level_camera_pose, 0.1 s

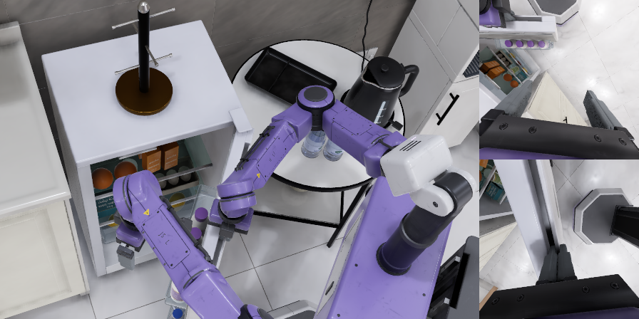R 144 1467 651, -1 100 0, 97 1 -23, 6. L -54 1251 527, 0 100 0, -39 0 -92, 94. Camera 2305, 10 86 50, 99 -12 0
R536867413499600500597501477006 L487813382500600500461500408094

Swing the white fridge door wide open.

R546867411500600500599500488000
